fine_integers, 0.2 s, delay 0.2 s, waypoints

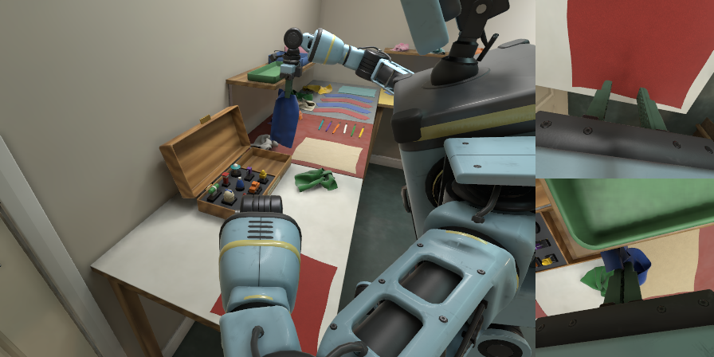R 563 -459 1073, 3 0 -100, -1 -100 0, 2. L 364 272 862, 0 0 -100, -100 0 0, 38. Base. Camera 227 594 1374, 31 -78 -55, -92 -38 3
56262,-45874,107264,-31372,126,-423,214,36425,27226,86182,-22217,22171,-12,3773,0,0,0

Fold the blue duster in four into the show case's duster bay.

54893,-44367,106813,-32883,-12,-578,0,36493,27195,86143,-22201,22187,10,3773,10,-9,-1
